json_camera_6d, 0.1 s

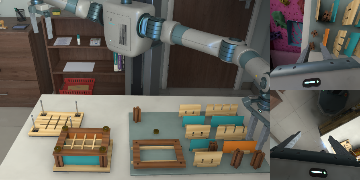R -514 -316 1436, -1 85 53, 77 34 -53, 128. L 453 197 978, -2 85 53, -31 -51 80, 46. Base. Camera 801, 1 -85 -52
{"right": {"position": [-0.514, -0.316, 1.436], "rotation": [0.635, -0.401, 0.661, 0.773, 0.342, -0.535], "gripper": 0.128}, "left": {"position": [0.453, 0.197, 0.978], "rotation": [-0.951, 0.150, -0.270, -0.308, -0.511, 0.802], "gripper": 0.046}, "base": [0.000, 0.000, 0.000]}

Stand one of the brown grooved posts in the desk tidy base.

{"right": {"position": [-0.514, -0.316, 1.436], "rotation": [0.635, -0.400, 0.661, 0.773, 0.341, -0.535], "gripper": 0.128}, "left": {"position": [0.482, 0.212, 0.973], "rotation": [-0.910, 0.210, -0.357, -0.414, -0.486, 0.770], "gripper": 0.046}, "base": [0.000, 0.000, 0.000]}
